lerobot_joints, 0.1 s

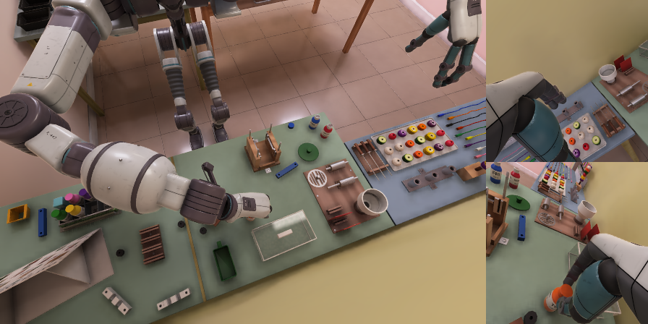R joints 122 25 -93 82 102 -50 -26, 822 82 79, 0 0 -100, 23 97 0, 8, tips 22 38 153, 23 78 155, 8 54 90. L joints 100 100 -47 102 94 -69 6, 599 660 324, 0 0 -100, -100 0 0, 119, tips 22 14 152, 30 -130 154, 6 -130 154. Torso joints 294. Base. Camera 957 14 767, -41 12 -91, 27 96 0
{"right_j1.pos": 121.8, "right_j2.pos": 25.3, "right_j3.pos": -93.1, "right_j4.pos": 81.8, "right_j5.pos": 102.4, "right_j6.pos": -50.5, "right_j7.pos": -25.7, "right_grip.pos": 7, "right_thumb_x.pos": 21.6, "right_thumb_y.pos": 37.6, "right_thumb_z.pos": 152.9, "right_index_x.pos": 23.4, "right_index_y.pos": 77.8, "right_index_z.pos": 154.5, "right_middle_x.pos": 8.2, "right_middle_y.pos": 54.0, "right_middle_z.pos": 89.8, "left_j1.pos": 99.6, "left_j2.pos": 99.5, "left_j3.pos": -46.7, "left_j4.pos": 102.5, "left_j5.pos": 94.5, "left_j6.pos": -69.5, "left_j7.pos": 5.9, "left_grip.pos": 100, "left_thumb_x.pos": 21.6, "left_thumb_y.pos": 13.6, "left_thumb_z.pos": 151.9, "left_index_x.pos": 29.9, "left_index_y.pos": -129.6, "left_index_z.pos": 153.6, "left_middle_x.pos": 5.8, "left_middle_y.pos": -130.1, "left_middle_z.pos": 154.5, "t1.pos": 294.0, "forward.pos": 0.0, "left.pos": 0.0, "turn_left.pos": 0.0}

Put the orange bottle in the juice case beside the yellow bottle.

{"right_j1.pos": 123.4, "right_j2.pos": 26.3, "right_j3.pos": -91.9, "right_j4.pos": 83.2, "right_j5.pos": 102.7, "right_j6.pos": -52.3, "right_j7.pos": -24.2, "right_grip.pos": 0, "right_thumb_x.pos": 22.2, "right_thumb_y.pos": 48.7, "right_thumb_z.pos": 149.6, "right_index_x.pos": 25.4, "right_index_y.pos": 66.8, "right_index_z.pos": 151.5, "right_middle_x.pos": 9.2, "right_middle_y.pos": 54.0, "right_middle_z.pos": 85.9, "left_j1.pos": 99.6, "left_j2.pos": 99.6, "left_j3.pos": -46.7, "left_j4.pos": 102.6, "left_j5.pos": 94.5, "left_j6.pos": -69.4, "left_j7.pos": 5.9, "left_grip.pos": 100, "left_thumb_x.pos": 21.6, "left_thumb_y.pos": 13.6, "left_thumb_z.pos": 151.9, "left_index_x.pos": 29.9, "left_index_y.pos": -129.6, "left_index_z.pos": 153.6, "left_middle_x.pos": 5.8, "left_middle_y.pos": -130.1, "left_middle_z.pos": 154.5, "t1.pos": 294.1, "forward.pos": 0.0, "left.pos": 0.0, "turn_left.pos": 0.0}
